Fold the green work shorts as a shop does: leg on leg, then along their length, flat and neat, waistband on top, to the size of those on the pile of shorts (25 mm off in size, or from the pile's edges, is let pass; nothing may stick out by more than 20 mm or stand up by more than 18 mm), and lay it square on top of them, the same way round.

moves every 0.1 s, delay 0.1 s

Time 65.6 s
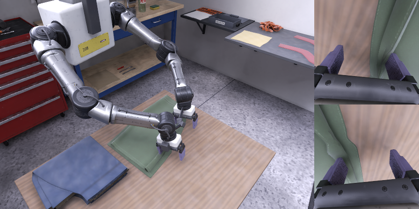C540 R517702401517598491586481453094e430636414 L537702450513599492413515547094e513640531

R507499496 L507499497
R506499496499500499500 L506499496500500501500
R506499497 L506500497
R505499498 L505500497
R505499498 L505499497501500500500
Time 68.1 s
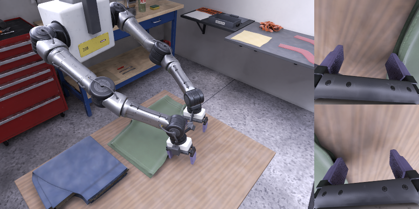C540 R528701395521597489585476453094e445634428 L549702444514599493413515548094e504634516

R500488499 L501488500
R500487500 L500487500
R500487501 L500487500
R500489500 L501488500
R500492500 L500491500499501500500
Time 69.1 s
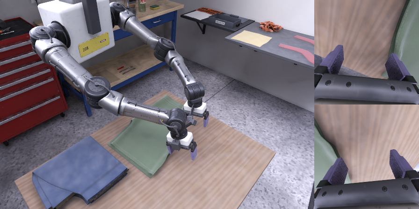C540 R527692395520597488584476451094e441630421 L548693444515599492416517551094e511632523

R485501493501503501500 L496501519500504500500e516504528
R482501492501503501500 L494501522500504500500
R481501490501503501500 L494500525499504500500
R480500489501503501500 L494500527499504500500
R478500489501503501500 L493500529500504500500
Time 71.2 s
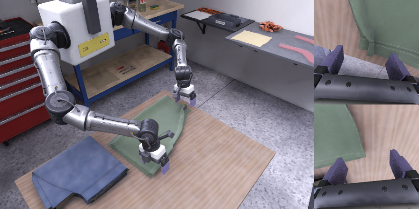C540 R499693380514598488577481439094e413631400 L539693482514598487426519565094e528636568

R501498503500493501500 L501506497
R502497503500493500500 L502506497501500501500
R502498504500492501500 L503507497
R502498505500491501500 L503507496501500501500
R502498505501491501500 L503506496501500501500
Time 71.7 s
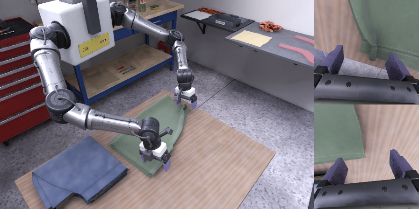C540 R500691382515598490585483450094e414629400 L540697480513599489427517566094e527638566

R502497505501491501500 L504505496501500501500
R502497506500490501500 L504505495501500501500
R503497507500489501500 L505505495501500501500
R503498508501489502500 L505504495501500501500
R503497509501488502500 L505503495
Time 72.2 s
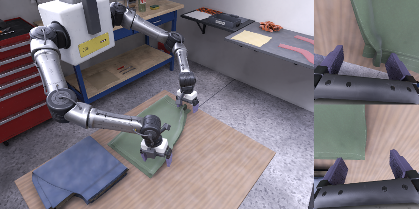C540 R501690386514599494594485469094e415629401 L543700478510599491426514566094e525639561

R503497509500488501500 L506502494501500501500
R503498509500488501500 L507502494
R504498509501488501500 L507501493501500501500
R504498510501488502500 L507501494501500502500e499496489
R504499511500487502500 L507502494
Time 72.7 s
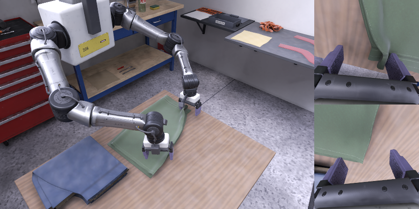C540 R502689390513599498598487488094e417628401 L546701475509599493426511566094e525639556

R504499511500487501500 L507502493501500501500
R504500511501487501500 L507502494
R504500511500487502500 L507502493501500501500
R504500512499487502500 L507503494
R505500513499487502500 L507503494
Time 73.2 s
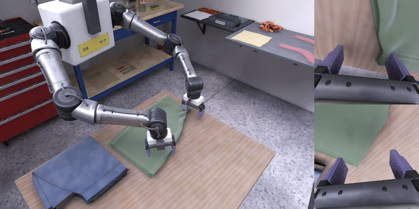C540 R505689396510600501599490512094e420628403 L550702471506600494426508567094e523638550

R504500513500488502500 L507502494
R504500514500488502500e507496504 L507501493500500500500
R505500514499488501500 L507501492
R505500514499489501500 L508501492
R505501514499489502500 L508501492500500500500
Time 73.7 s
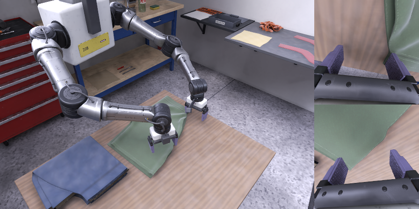C540 R507688403506600501593494535094e424627405 L553703468506600495426508567094e521638544

R505501515500489502500 L508500493
R505500515500489501500 L506500494
R504500514499489501500 L503500496
R504501514499490501500 L500499498
R505501514500491502500 L500495500
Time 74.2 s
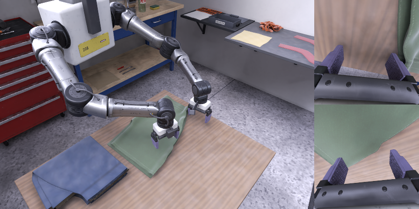C540 R510689411504600501584497554094e427628408 L557703464505600495426507567094e518637537

R505501513500491502500 L500492500
R505501513499491501500 L500491499
R503501512499492501500 L499490499
R503501511500493501500 L498489499
R504501510500493501500 L499488499
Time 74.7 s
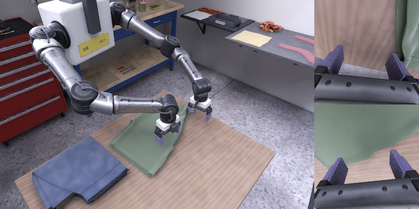C540 R512689418501600500574499567094e431628411 L556700464506600495426508567094e519635538

R503501510500494501500 L499489498
R502501508500495500500 L499490499
R501501505500497500500 L499494499
hold
hold
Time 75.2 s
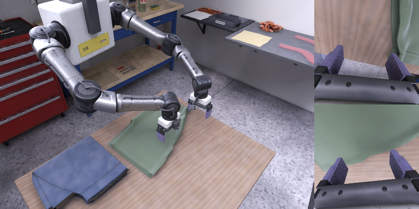C540 R513690423500600500567500574094e433628413 L556694463506600495426508567094e521633539

L500500500
R500499500500499500500 L499500501
R501500500500492500500 L496499504501498500500
R501500500500485500500 L493498507501495501500
R500501500500483500500e501496499 L490498509500494501500
R500501500500482500500 L489498509500494500500
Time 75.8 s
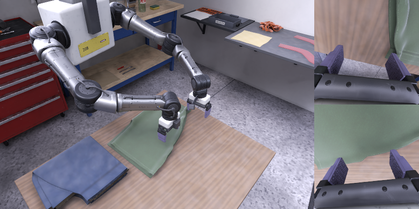C540 R513690423500600500558500581094e434628413 L554694465505600496424507564094e522633541

R500501500500482500500 L488497510500494500500e507499515
R500500500500482500500 L487497509500493501500
R500500500500482500500 L486497510500493501500
R500501500500482500500 L485497510501492501500
R500502501500482500500 L484497510501492501500
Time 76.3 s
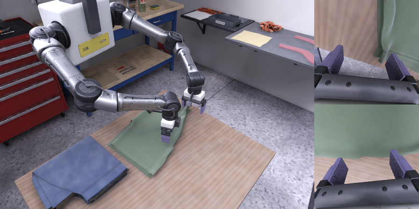C540 R513690423500600500528500596094e434627413 L548692470505600496416507554094e525634550

R500501500500482500500 L484497509500492501500
R500501500500482500500 L483497508500491501500
R500501500500482500500 L482497508501490501500
R500501500500482500500 L481498507501490501500
R500501500500482500500 L481498507500490501500
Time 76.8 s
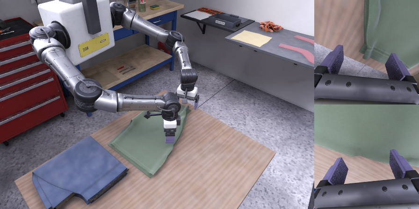C540 R514691423500600500494500600094e434627413 L539690475505600498408505539094e526635556

R500501500500482500500e502496500 L482498507500490501500
R500501501500482500500 L482498506501490501500
R501500500500482500500 L482499504501489501500
R501501500500482500500 L481500503500489501500
R500501500500482500500 L480501502500488501500
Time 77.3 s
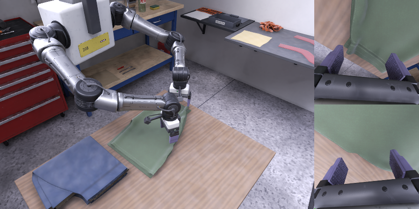C540 R514691423500600500461500592094e435626413 L529689478503600500402504521094e526638560

R500501500500482500500 L480500500500487501500e499503499
R500501500500482500500 L478500497500486501500
R501501500500482500500 L476501496500486500500
R500501500500482500500 L473501494500486501500
R500502500500482500500 L472502492500485501500
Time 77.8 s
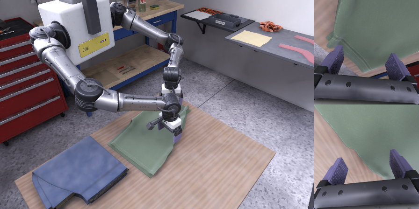C540 R514692423500600500432500574094e435627414 L517690478503600500400503496094e524641559

R500501500500482500500 L472502491500485501500
R500501500500482500500e501496500 L472502489500486501500
R500501500500482500500 L473502489500486501500
R500501500500482500500 L474501488500485500500
R500502500500482500500 L476502488500485501500
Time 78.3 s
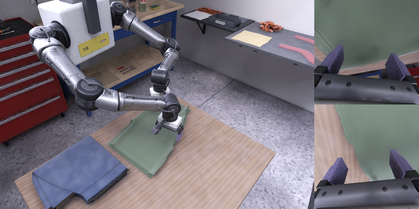C540 R514693423500600500410500543094e435626414 L501691472501600500406501466094e518647550

R500502500500482500500 L477502488500486501500
R500501500500482500500 L480503488500486500500
R500501500500482500500 L482503488500486500500
R500501500500482500500 L484503489500489501500
R500502500500482500500 L486503489500493501500
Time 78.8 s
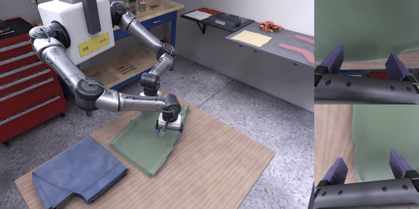C540 R514693423500600500401500514094e435626414 L490692466500600501417501444094e513651544

R501502501500482500500 L486504489500494500500
R501502500500482500500 L486504489499494500500
R500502500500482500500 L487505489499495500500
R500502500500482500500e501497500 L489505490500495500500
R500502501500482500500 L490505491500495500500
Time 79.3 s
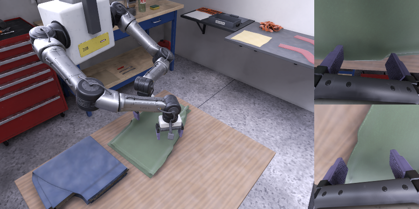C540 R514695423500600500403500477094e436626414 L482694460500600500425500434094e507654536

R501501500500482500500 L491505492500495500500
R500503500500482500500 L493506494500496500500
R500503501500482500500 L495506496500496500500
R500503500500482500500 L497505498500496500500
R500502500500482500500 L499504499500497500500
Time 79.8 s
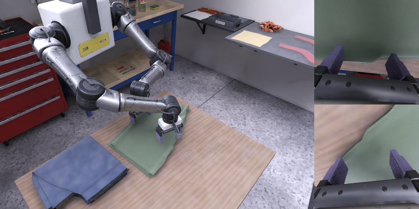C540 R514696423500600500414500448094e436626415 L479697456499600500430500428094e504656534

R500503500500483500500 L500504500
R500503500500485500500 L500504500
R500504500500491500500 L500505500
R500505500 L500505500e502499500
R500506500 L500504500
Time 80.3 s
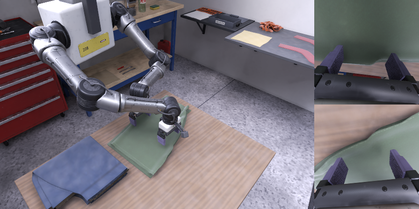C540 R514697423500600500432500427094e436627415 L478699456499600500432500426094e503657534

R500507500500500500500e502500502 L501504500
R500507500 L500504500
R500507500 L500503500
R500505500 L500502500
hold
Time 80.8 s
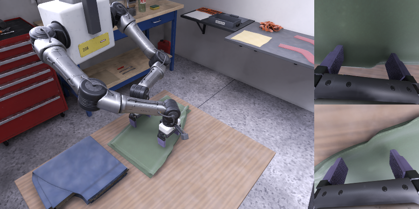C540 R514701423500600500432500426094e437629416 L478702456499600500432500426094e503657534

hold
hold
R499502500 L500502500
R499505501 L500505500
R498506502 L500508500
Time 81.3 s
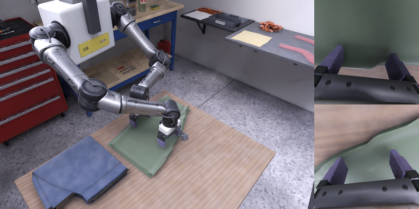C540 R514702423500600500432500427094e437629416 L478702456499600500432500426094e503657534

R498506502 L500509501
R499506501 L500509501
R500505500 L500509500
R500503500 L500507500
L500506500
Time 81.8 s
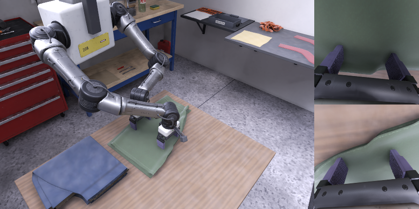C540 R513705424500600500432500427094e437631417 L478706456499600500432500427094e502659534

R500502500
L500504500
R499502500 L500503500
hold
R500501500
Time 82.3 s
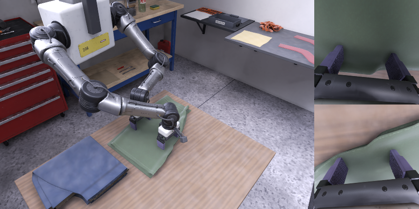C540 R513706424500600500432500427094e437631417 L478706456500600500432500427094e502659534

R500502500
L500502500
R499502500
R500502500 L500503500
hold
R499503500
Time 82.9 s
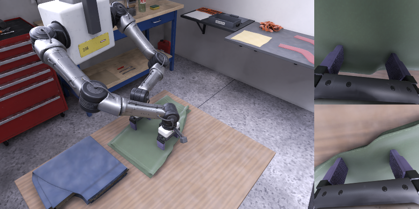C540 R514706424500600500432500427094e437632418 L478706456499600500432500427094e502659534

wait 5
R499503500
hold
R499504500500500500496 L500503501500500500495
hold
hold
R499503500
hold
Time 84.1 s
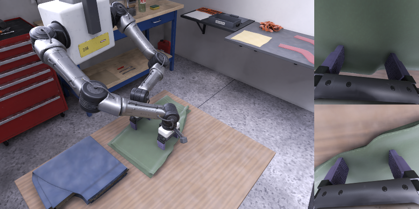C540 R514706424500600500432500427090e437632418 L479706456500600500432500427090e502659534

L499504501
R499504500500500500495 L499504501500500500496
L499503501
R499503501
hold
R499503501500500500496 L499503501500500500496
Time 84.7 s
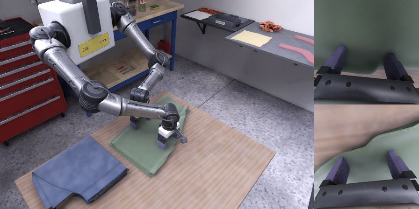C540 R514706424500600500432500427086e437632418 L478706456500600500432500427086e502659534

hold
L499504501
hold
R499504501500500500495 L499503501500500500495
hold
hold
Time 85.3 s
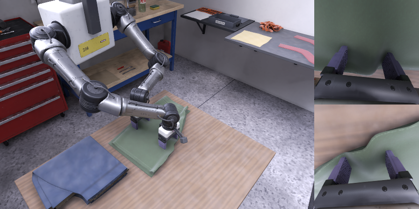C540 R514706424500600500432500427078e437632418 L478706456500600500432500427078e502659534

hold
R498503501500500500496 L500503501500500500496
hold
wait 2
R499504501500500500496 L499504501500499500495
hold
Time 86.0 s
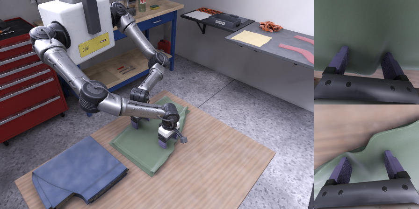C540 R514706424500600500432500427070e437632418 L479706456500600500432500427070e502659534

L499503502
hold
R499504501500500500495 L499503501501500500496
hold
hold
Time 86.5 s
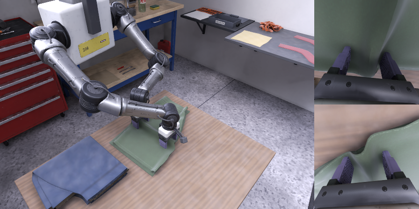C540 R514706424500600500432500427066e437632418 L479706456500600500432500426066e502659534

hold
R498504500500500500496 L499504502500500500495
L499503502
hold
hold
R498504501500500501496 L499504502500500501496
